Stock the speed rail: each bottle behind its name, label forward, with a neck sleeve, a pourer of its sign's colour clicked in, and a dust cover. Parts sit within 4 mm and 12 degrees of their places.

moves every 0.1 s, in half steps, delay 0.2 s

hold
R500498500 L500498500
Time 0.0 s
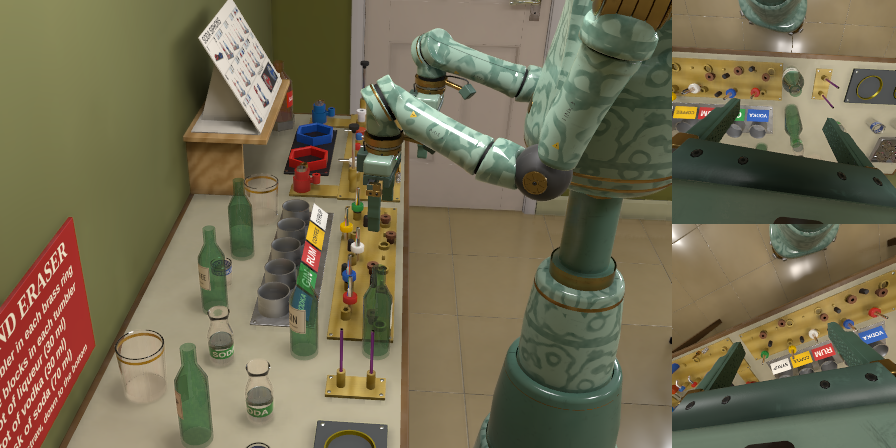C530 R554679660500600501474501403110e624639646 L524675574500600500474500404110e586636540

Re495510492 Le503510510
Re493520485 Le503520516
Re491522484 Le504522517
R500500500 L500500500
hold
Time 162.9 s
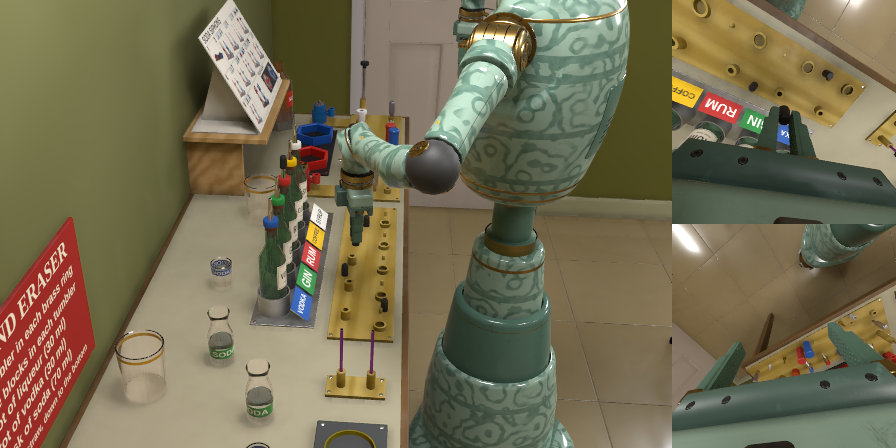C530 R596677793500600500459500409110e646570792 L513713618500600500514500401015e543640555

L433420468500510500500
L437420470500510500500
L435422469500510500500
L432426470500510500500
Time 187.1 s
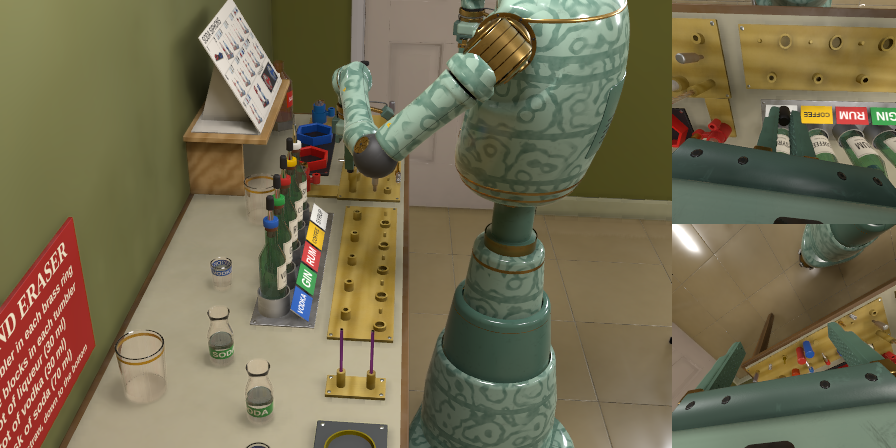C530 R596678793500600500459500409110e646570792 L512706693500600501472501404015e524668622

L450416509500490500500
L445418509500490500500
L437422508500488500500
L426438509500488500500
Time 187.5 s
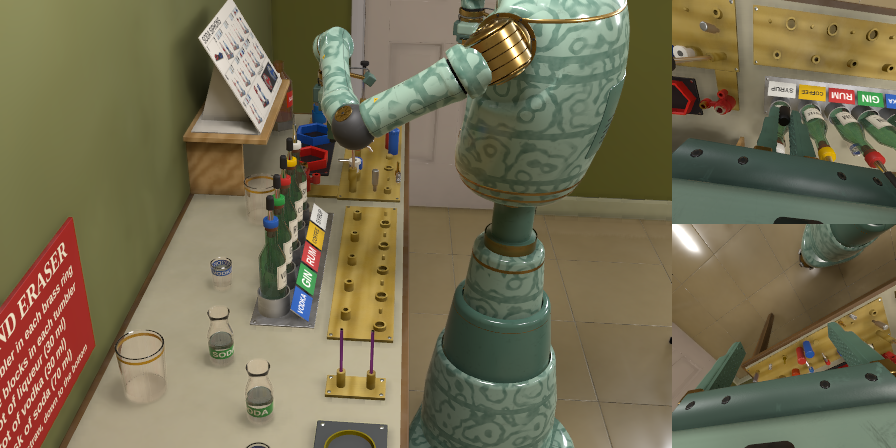C530 R596677793500600500459500409110e646570792 L501687695500600500480500402015e513654625

L419450510500488500500
L429472507502490501500
L443490504501494503500
L470500501
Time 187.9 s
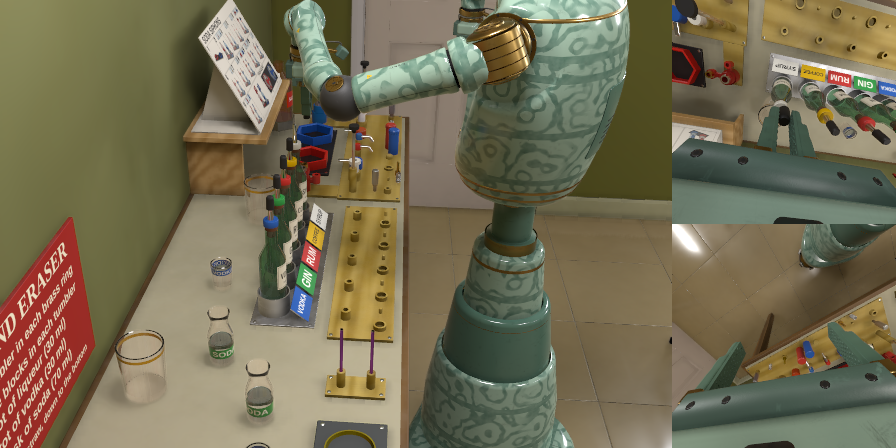C530 R596677793500600500459500409110e646570792 L485674697501600500489500401015e507640630

L489502500499498502500
L500502500
hold
hold
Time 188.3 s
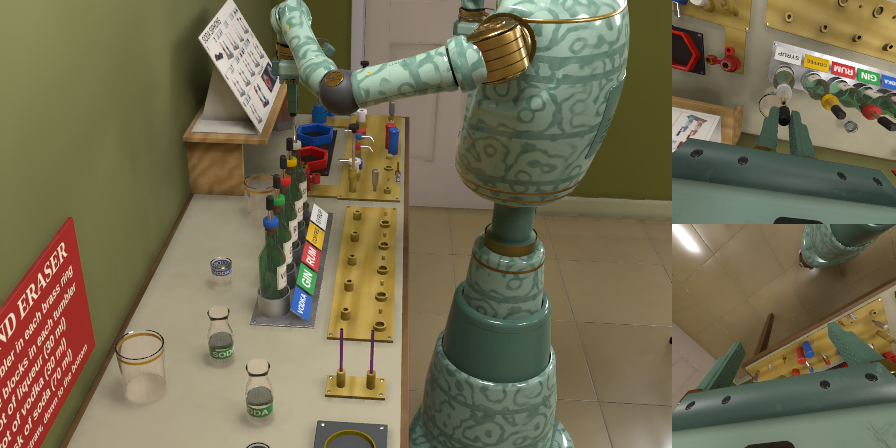C530 R596677793500600500459500409110e646570792 L479674697501600500492500400015e507638633

hold
hold
L503502499
hold
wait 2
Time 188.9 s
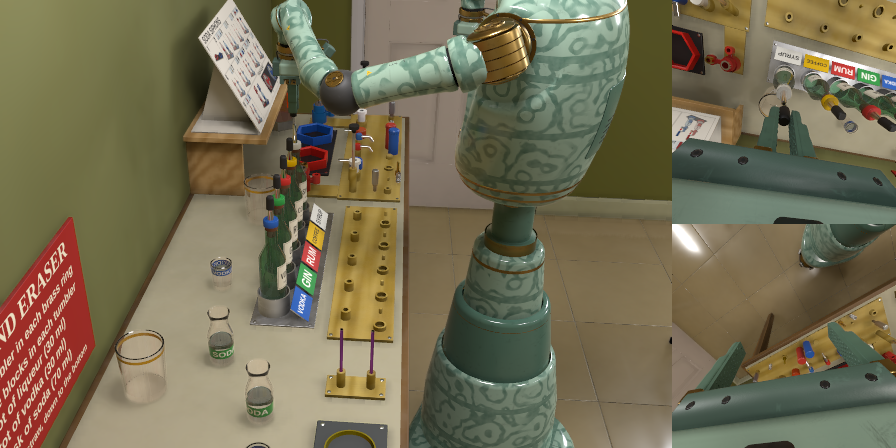C530 R596677793500600500459500409110e646570792 L479674697500600500492500400015e507639633

L501512498
L502526501
L502532501
L502534501
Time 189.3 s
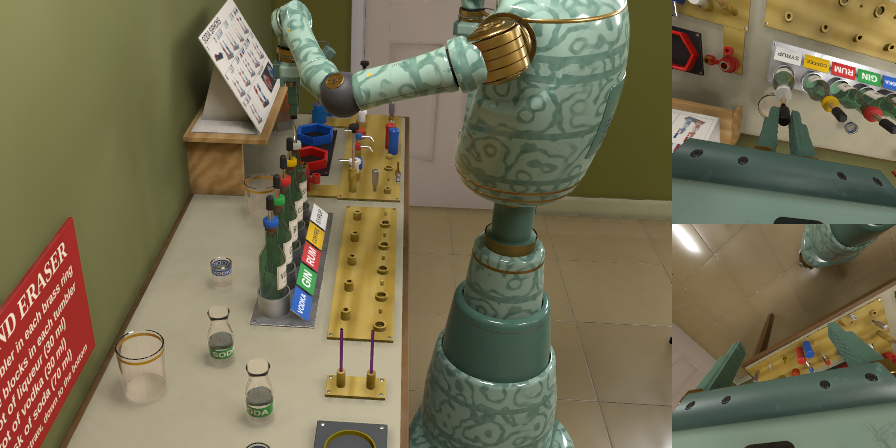C530 R596677793500600500459500409110e646570792 L479675697500600500492500400015e507639633

L500532500
L501538498
L501542498
L501540498
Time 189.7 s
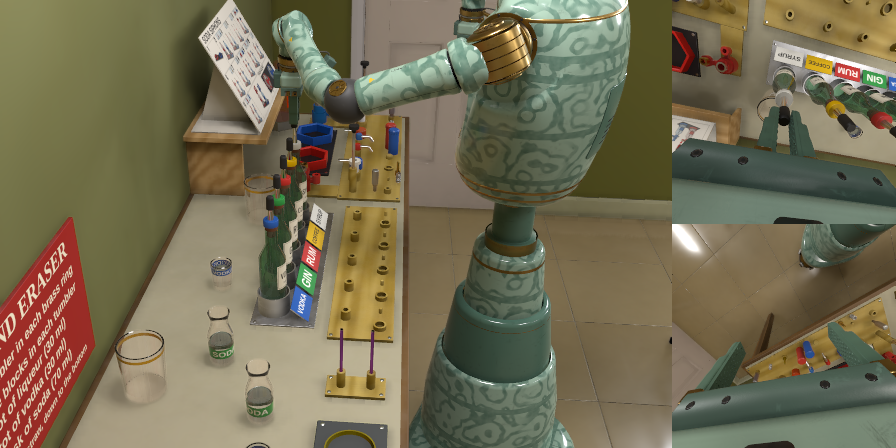C530 R596677793500600500459500409110e646570792 L479682698500600500492500400015e509643634

L501528498
hold
hold
hold
